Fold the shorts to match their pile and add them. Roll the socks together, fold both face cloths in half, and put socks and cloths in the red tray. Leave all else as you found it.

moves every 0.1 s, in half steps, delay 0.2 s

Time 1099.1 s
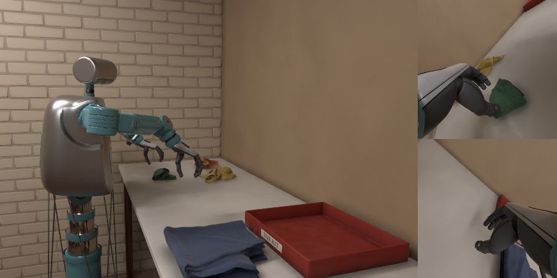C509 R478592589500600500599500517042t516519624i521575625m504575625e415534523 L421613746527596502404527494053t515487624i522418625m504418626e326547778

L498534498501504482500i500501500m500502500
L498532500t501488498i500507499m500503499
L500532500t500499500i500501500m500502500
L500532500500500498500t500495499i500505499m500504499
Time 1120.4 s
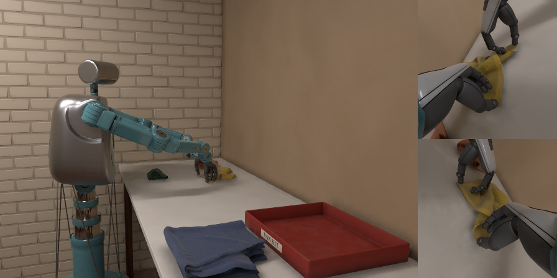C509 R501634726500600500556500583024t515527625i521566625m504566625e438569657 L490633762500600500406500533028t515475624i521432626m504432625e400565778

hold
R500506498
hold
hold
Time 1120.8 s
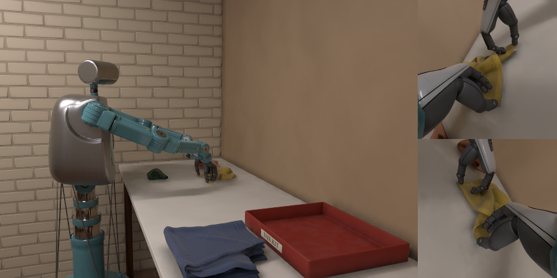C509 R501634726500600500556500583024t515527625i521566625m504566625e438569657 L490634762500600500406500533028t515475624i521432626m504432625e400565778

Rt500507499i500496500m500496500 L498506500t500495500i500506500m500505500
R500508498
Rt500506500i500496500m500496500 Lt500495500i500506500m500505500
Rt500503500i500496500m500496500 L498508500t500495500i500507500m500505500
Rt500503500i500496500 Li500506500m500505500
Rt500504500i500496500m500496501 Lt500495500i500507499m500505500
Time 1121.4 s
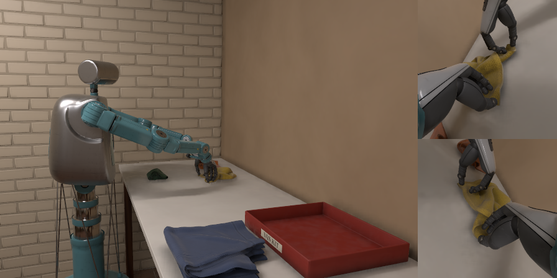C509 R501634726501600500556499583014t515533624i521562625m504562625e438569658 L490634762500600500406500533018t515470624i521437626m504437625e400565778

R500508498i500496500m500497501 L498508502t500495500i500507499m500505500
Rt500504500i500495500m500496501 Lt500495500i500507500m500505500
R499510496t500504500i500495500m500496500 Lt500495500m500505500
Rt500505500i500495500m500496500 Lt500494500i500507499m500505500
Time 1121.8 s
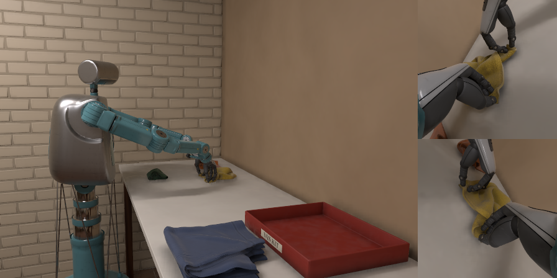C509 R501634726501600500556499583005t515537624i521557625m504557625e438569658 L490634762500600500406500533006t515466625i521446626m504444625e400565778

Rt500505500i500494500m500496501 Lt500493499i500507498m500505500
Rt500506500i500494500m500496501 Lt500497499m500506499
R499510496t500508499i500493498m500501500 Li500504499m500507499
R499510496t500506499i499497499m500499499 Lt501483495i498510496m500505497
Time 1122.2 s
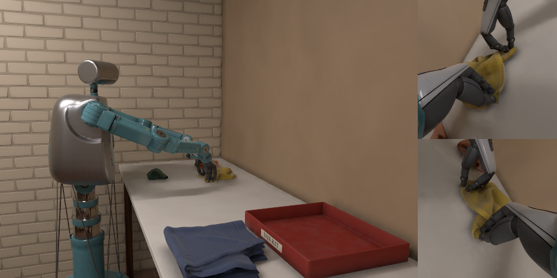C509 R501634726501600501556499583000t515539625i522552626m504554626e438569658 L490634762500600500406500533002t515465626i522448626m504447626e400565778

Rt501515494i498492497m501495498 Lt503472490i498516493m500507495
Rt502525488i498485493m501490496 Lt504463484i497521490m501509494
Rt504532484i498480490m501488495 Li499521490
R500508498t504532484
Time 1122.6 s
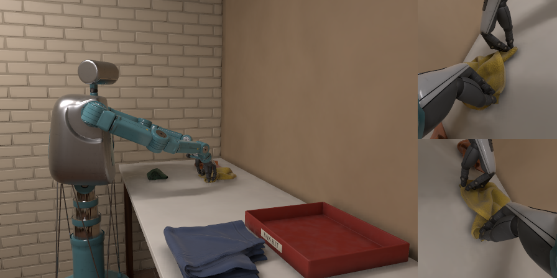C509 R501634726501600500556499583000t515541625i521549625m504554625e438569658 L490634761500600500406500533001t513466626i518450625m504450625e400565778

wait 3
R499510496
hold
hold
R494484487 L488482500500502500500
R484460476 L474458502
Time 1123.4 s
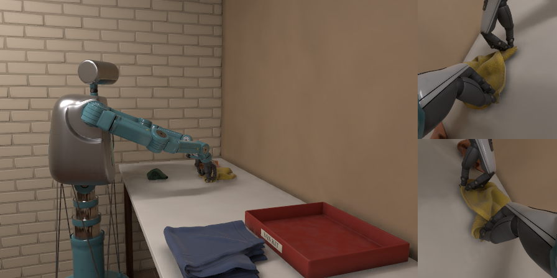C509 R501634726501600500556499583000t515540625i520547625m504553625e438569658 L490634762500600500406500533000t515465626i522450626m505450625e400565778

R480442473500498502500 L468442503
R476438475 L467438499
R479438479500498500500 L469440498500502502500
R479440479498496500500 L471440498500504502500
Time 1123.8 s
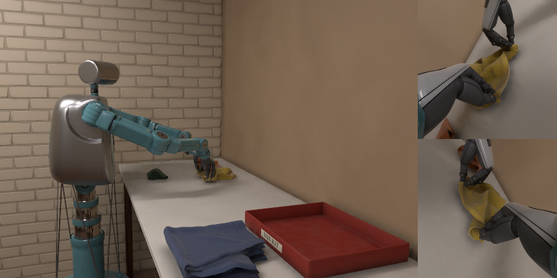C509 R498625722500600500556500583000t515540625i521547625m504553625e441569644 L485625762500600500406500534000t515464626i522450626m505450625e394560791

R477440479 L471440496500504500500
R475440480500496502500 L469440495500504500500e481466535
R475442480 L469440495e482464531
R475442480500496502500 L469442495498504500500e482468527
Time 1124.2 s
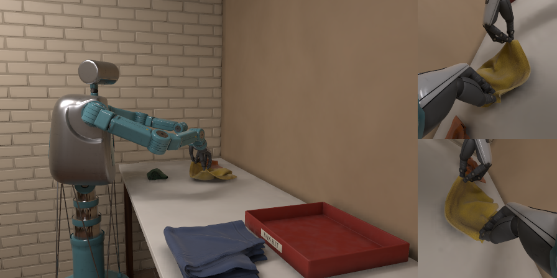C509 R492610717500600500554500584000t515540625i521547625m504553625e443566634 L478610761500600501407500536000t515464626i522450626m505450625e390553799

R475440481500496500500 L469442495498504500500
R475440483500496500500 L469440495500504502500
R475440483500496502500 L473438494500504502500
R477440483e509468478 L474440492500504500500
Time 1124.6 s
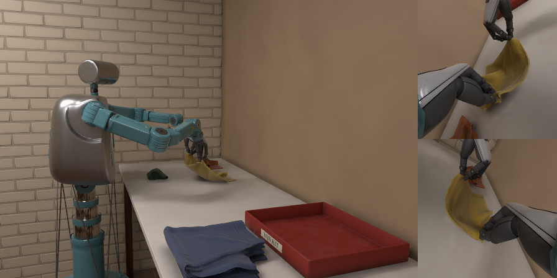C509 R487599713500600500552500586000t515540625i521547625m504553625e444562628 L472599760500600500408500538000t515464626i522450626m505450625e386547805

R478440485498496500500e507468481 L473440494
R476440485498496500500 L473438494500504500500
R476438487 L475438494
R478438487500498502500 L477438493500504502500
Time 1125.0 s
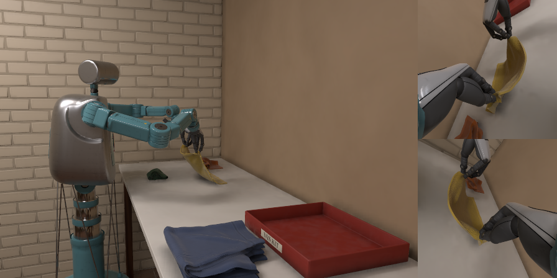C509 R481585709500600499549500587000t515540625i521547625m504553625e446556623 L465584759501600501409500541000t515464625i522450626m505451625e383541808

R478436489500496502500 L477438493
R478436489500496500500 L477438493
R478436489 L477438493498502500500e491466505
R480438489500498500500 L477436493498504500500
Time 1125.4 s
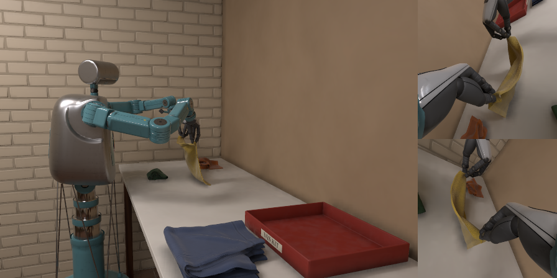C509 R477571707500600500547500588000t515540625i521547625m504553625e446550622 L460571757500600501410500543000t515464625i522450626m505451625e381535810

R480438491500496500500 L479436495500504500500
R481442493 L481440495500504500500
R487462496 L487464496
L496488499
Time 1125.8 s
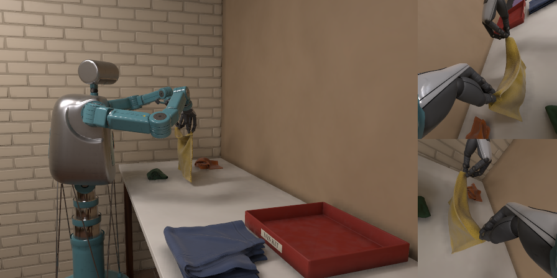C509 R472558705500600500546500589000t515540625i521547625m504553625e447544621 L455557756500600500411500545000t515464625i522450626m505451625e379529810

hold
hold
hold
hold
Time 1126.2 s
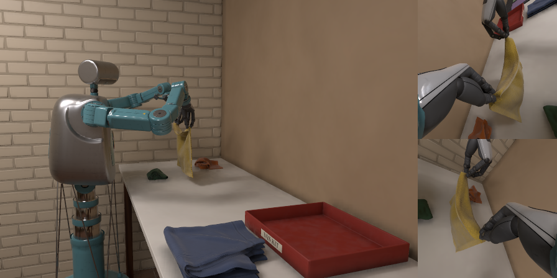C509 R472556704500600500546500589000t515540625i521547625m504553625e447543622 L455556756500600500411500545000t515464625i522450626m505451625e379528810

L500500500
hold
hold
hold
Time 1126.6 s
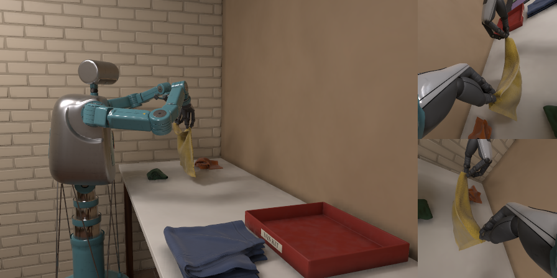C509 R472556704500600500546500589000t515540625i521547625m504553625e447543622 L455556756500600500411500545000t515464625i522450626m505451625e379528810

hold
hold
hold
hold
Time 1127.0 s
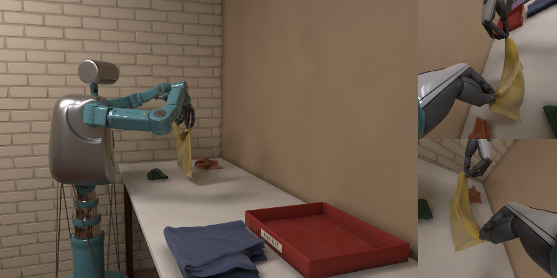C509 R472556704500600500546500589000t515540625i521547625m504553625e447543622 L455556756500600500411500545000t515464625i522450626m505451625e379528810

hold
hold
hold
hold
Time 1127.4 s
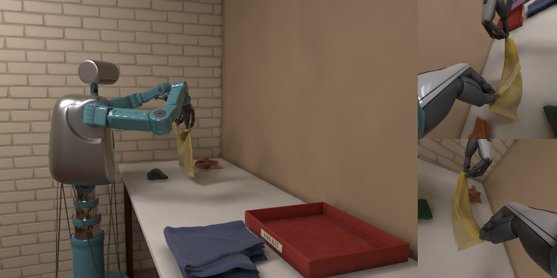C509 R472556704500600500546500589000t515540625i521547625m504553625e447543622 L455556756500600500411500545000t515464625i522450626m505451625e379528810

hold
hold
hold
hold
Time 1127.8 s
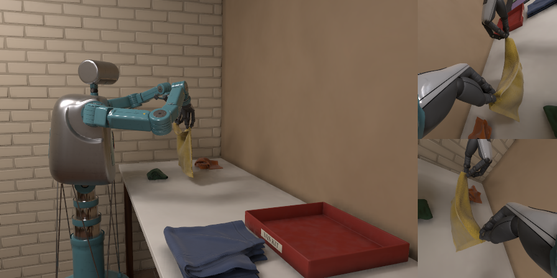C509 R472556704500600500546500589000t515540625i521547625m504553625e447543622 L455556756500600500411500545000t515464625i522450626m505451625e379528810

hold
hold
hold
hold
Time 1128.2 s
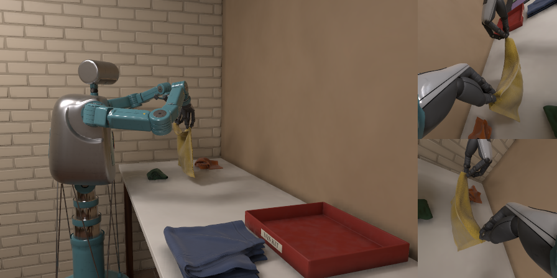C509 R472556704500600500546500589000t515540625i521547625m504553625e447543622 L455556756500600500411500545000t515464625i522450626m505451625e379528810

hold
hold
hold
hold
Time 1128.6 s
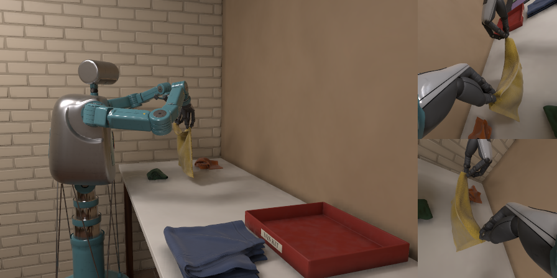C509 R472556704500600500546500589000t515540625i521547625m504553625e447543622 L455556756500600500411500545000t515464625i522450626m505451625e379528810

hold
B500498500
B498492500
B495481500
B493469500
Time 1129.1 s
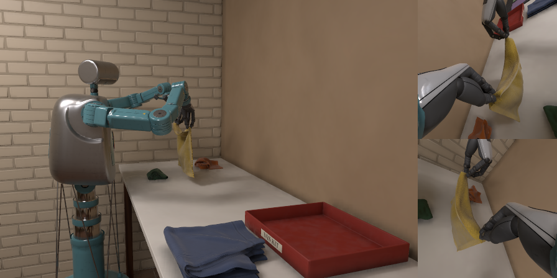C509 R472556704500600500546500589000t515540625i521547625m504553625e448543620 L455556755500600500411500545000t515464625i522450626m505451625e379528809

B491459501
B489451501
R500500498 B487445500
B486441500
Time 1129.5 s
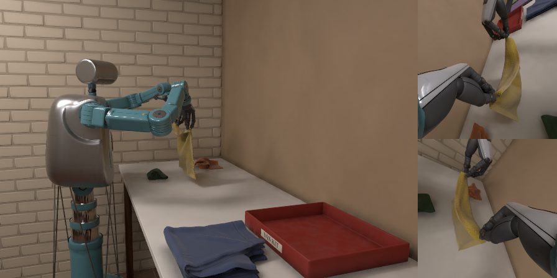C509 R474556686500600500545500589000t515540625i521547625m504553625e449543603 L457556737500600500411500545000t515464625i522450626m505451625e381528791

B485440501
B486440501
B487443500
B488448500
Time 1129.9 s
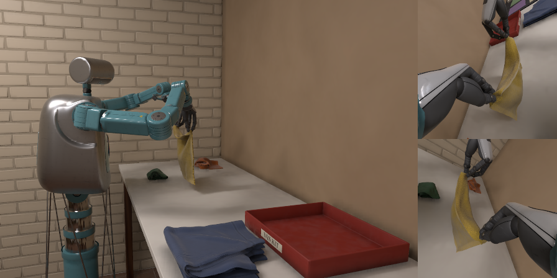C509 R476556661500600500545500589000t515540625i521547625m504553625e452543575 L459556713500600500411500545000t515464625i522450626m505451625e383528764

B489455501
B491464501
B494475500
B497486500
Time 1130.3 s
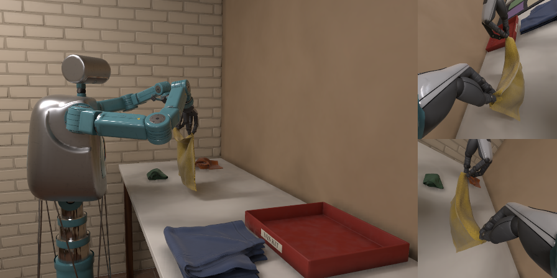C509 R478556637500600500545500589000t515540625i521547625m504553625e454543554 L461556688500600500411500545000t515464625i522450626m505451625e385528743

hold
hold
hold
hold
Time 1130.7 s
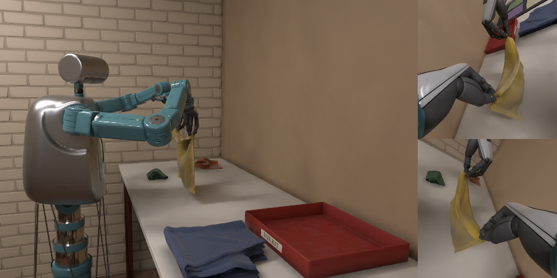C509 R478556633500600500545500589000t515540625i521547625m504553625e454543551 L461556685500600500411500545000t515464625i522450626m505451625e385528739

hold
hold
hold
hold
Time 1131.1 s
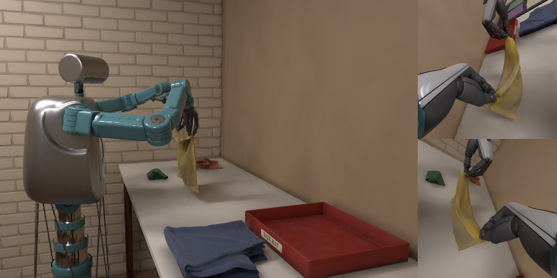C509 R478556634500600500545500589000t515540625i521547625m504553625e454543551 L461556685500600500411500545000t515464625i522450626m505451625e385528739

hold
hold
hold
hold
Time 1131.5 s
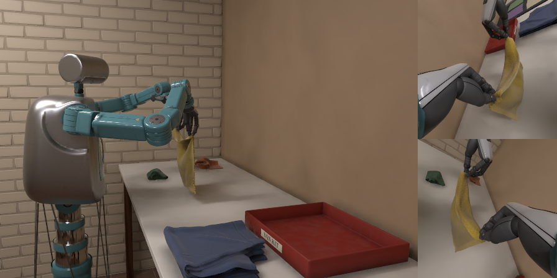C509 R478556634500600500545500589000t515540625i521547625m504553625e454543551 L461556685500600500411500545000t515464625i522450626m505451625e385528739

hold
hold
hold
hold
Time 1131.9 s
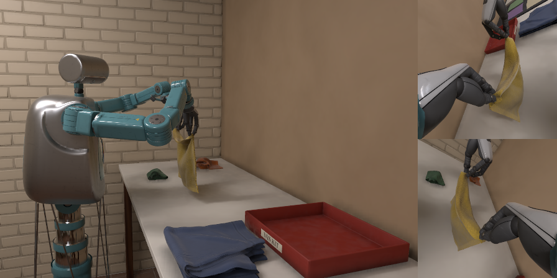C509 R478556634500600500545500589000t515540625i521547625m504553625e454543551 L461556685500600500411500545000t515464625i522450626m505451625e385528739

hold
hold
hold
hold
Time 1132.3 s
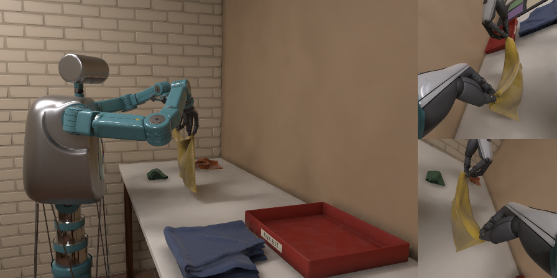C509 R478556634500600500545500589000t515540625i521547625m504553625e454543551 L461556685500600500411500545000t515464625i522450626m505451625e385528739

hold
hold
hold
hold
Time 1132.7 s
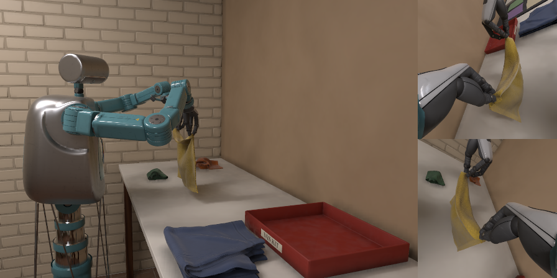C509 R478556634500600500545500589000t515540625i521547625m504553625e454543551 L461556685500600500411500545000t515464625i522450626m505451625e385528739

hold
hold
R473502482 L468502491
R446506464 L441504483
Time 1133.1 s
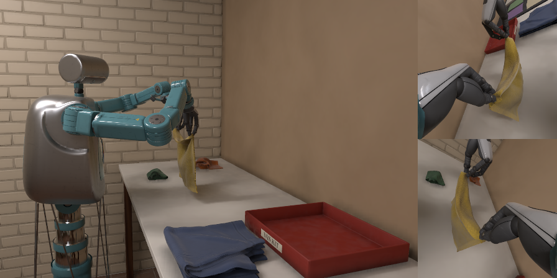C509 R478556634500600500545500589000t515540625i521547625m504553625e454543551 L461556685500600500411500545000t515464625i522450626m505451625e385528739

R439510457 L432506480
R448514463 L443508482
R461520471 L458514488
R470524478 L467516493
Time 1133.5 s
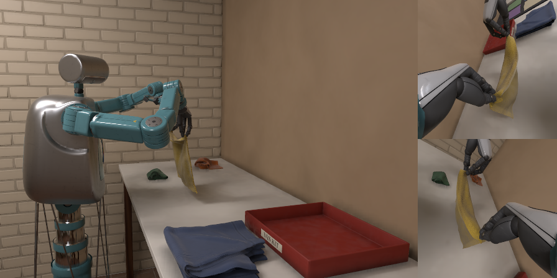C509 R467558626501600500545500589000t515540625i521547625m504553625e452546541 L449557681501600500411501545000t515464625i522450626m505451625e379529743

R480524487 L477520493
R491528493 L489524496
R502538500 L502534500500500502500
R510546502 L511544504
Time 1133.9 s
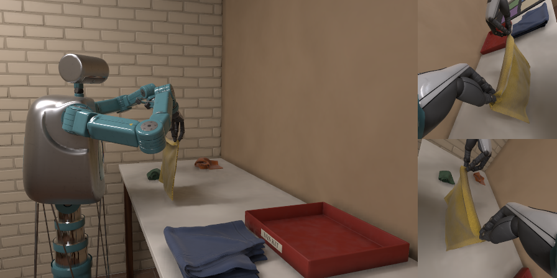C509 R462563623500600500545500589000t515540625i521547625m504553625e450549537 L444561680500600500411500545000t515464625i522450626m505451625e376531745

R521540505 L521540507e504516499
R532530509 L530530510e508508497
R541524514 L541522514
R547520515 L547520517
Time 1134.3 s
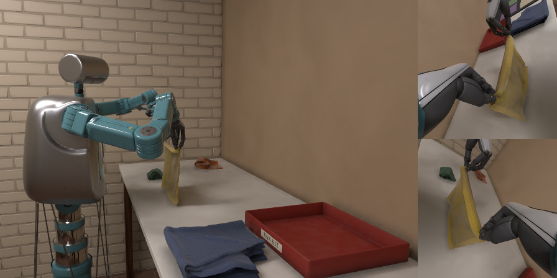C509 R466571623500600500545500589000t515540625i521547625m504553625e449553536 L446569681500600500411499545000t515464625i522450626m505451625e377534745

R549520517 L549522517
R547522515 L547522515
R544524514 L544524514
R543526514 L541526514
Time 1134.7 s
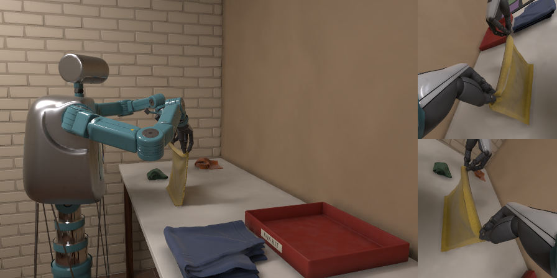C509 R475576627500600500545501589000t515540625i521547625m504553625e450555541 L456573684499600500411499545000t515464625i522450626m505451625e382536742

R539528514 L539528514
R538530512 L539528514
R538530512 L538530512
R538530512 L538530512
